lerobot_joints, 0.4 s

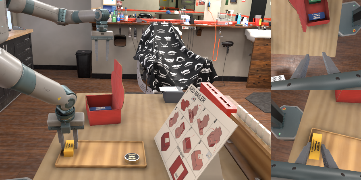R joints 36 72 -81 110 77 -41 -51, 393 -364 32, 5 37 -93, 99 -11 0, 40. L joints 68 45 -70 101 75 -96 -37, 607 270 257, 0 0 -100, -100 -1 0, 50. Torso joints 865. Base. Camera 397 -1377 594, 24 92 -31, 97 -24 3
{"right_j1.pos": 35.8, "right_j2.pos": 72.1, "right_j3.pos": -80.7, "right_j4.pos": 109.5, "right_j5.pos": 77.1, "right_j6.pos": -40.6, "right_j7.pos": -50.9, "right_grip.pos": 31, "left_j1.pos": 67.7, "left_j2.pos": 44.9, "left_j3.pos": -70.2, "left_j4.pos": 101.3, "left_j5.pos": 75.3, "left_j6.pos": -96.3, "left_j7.pos": -36.8, "left_grip.pos": 39, "t1.pos": 865.2, "forward.pos": 0.0, "left.pos": 0.0, "turn_left.pos": 0.0}

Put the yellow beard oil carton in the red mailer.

{"right_j1.pos": 35.8, "right_j2.pos": 72.1, "right_j3.pos": -80.7, "right_j4.pos": 109.5, "right_j5.pos": 77.2, "right_j6.pos": -40.6, "right_j7.pos": -50.9, "right_grip.pos": 25, "left_j1.pos": 67.7, "left_j2.pos": 44.9, "left_j3.pos": -70.2, "left_j4.pos": 101.3, "left_j5.pos": 75.3, "left_j6.pos": -96.3, "left_j7.pos": -36.8, "left_grip.pos": 39, "t1.pos": 865.2, "forward.pos": 0.0, "left.pos": 0.0, "turn_left.pos": 0.0}
